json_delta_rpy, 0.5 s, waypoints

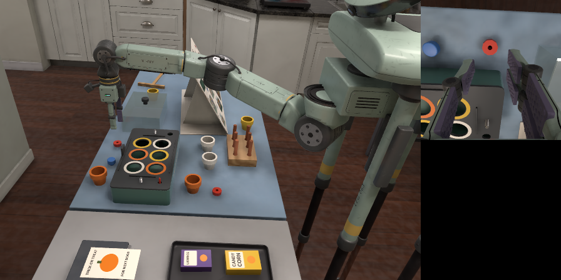R 875 -195 109, -1 0 -100, 4 -100 0, 42. Base. Camera 550 798 710, -1 -83 -55, -100 -2 5

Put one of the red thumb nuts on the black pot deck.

{"arm": {"position": {"x": -0.4, "y": -0.2, "z": -24.5}, "rotation": {"roll": 0.0, "pitch": 0.0, "yaw": 34.4}}, "base": {"forward": 0.0, "left": -0.1, "turn_left": 0.0}}
